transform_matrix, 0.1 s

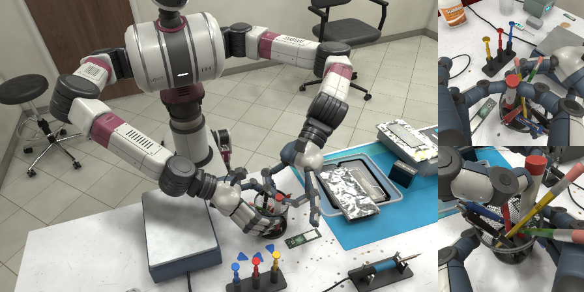R 735 98 73, 32 82 -47, 93 -36 0, 74, tips 0 -48 145, 23 43 147, 0 44 147, -23 44 147. L 767 107 135, 49 -69 -52, -80 -60 4, 11, tips 0 16 129, 23 -84 142, 0 -12 131, -23 -84 142. Camera 1143 -87 670, -74 15 -66, 26 96 -8
right matrix: 0.165 0.933 0.320 0.735 0.439 -0.360 0.823 0.098 0.883 0.005 -0.469 0.073; gripper: 0.074; thumb: 0.000 -0.048 0.145; index: 0.023 0.043 0.147; middle: 0.000 0.044 0.147; ring: -0.023 0.044 0.147
left matrix: 0.340 -0.800 0.494 0.767 -0.400 -0.599 -0.694 0.107 0.851 0.038 -0.524 0.135; gripper: 0.011; thumb: 0.000 0.016 0.129; index: 0.023 -0.084 0.142; middle: 0.000 -0.012 0.131; ring: -0.023 -0.084 0.142

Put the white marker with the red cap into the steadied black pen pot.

right matrix: 0.166 0.933 0.320 0.735 0.438 -0.360 0.823 0.098 0.883 0.004 -0.469 0.073; gripper: 0.059; thumb: 0.000 -0.042 0.145; index: 0.023 0.040 0.147; middle: 0.000 0.041 0.147; ring: -0.023 0.041 0.147
left matrix: 0.341 -0.800 0.494 0.767 -0.401 -0.599 -0.693 0.107 0.850 0.039 -0.525 0.124; gripper: 0.000; thumb: 0.000 0.012 0.127; index: 0.023 -0.085 0.142; middle: 0.000 -0.007 0.129
